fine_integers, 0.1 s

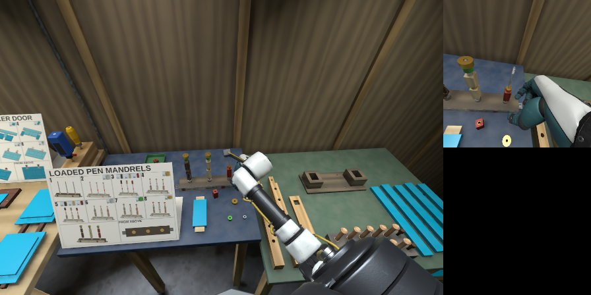R 490 -398 928, 28 25 -93, 66 -75 0, 19, tips 15 23 125, 15 71 125, 7 43 74, -10 40 66, -22 39 60. Base. Head -33 41. Camera 61 -51 1557, 63 -41 -66, -55 -84 0
48963,-39808,92829,-27619,-10464,-5419,1905,1497,2320,12462,1505,7108,12546,659,4341,7409,-1006,4012,6604,-2158,3873,5993,0,0,0,-5818,7217

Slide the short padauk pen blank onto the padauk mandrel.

48816,-38082,91438,-28645,-8207,-5624,1847,1510,2269,12394,1497,7109,12543,656,4344,7421,-1014,4040,6566,-2132,3867,5999,-10,2,-6,-5821,7217
